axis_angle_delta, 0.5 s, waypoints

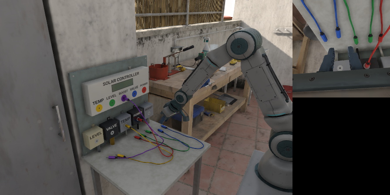R 617 -54 91, 56 -10 -82, 17 99 -1, 28. Base. Camera 97 787 637, 56 -74 -38, -80 -59 -3

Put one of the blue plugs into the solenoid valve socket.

position: 0.4 -0.6 -4.0; rotation: 0.04 -0.39 -0.92 0.3
base: 0.0 0.0 0.0
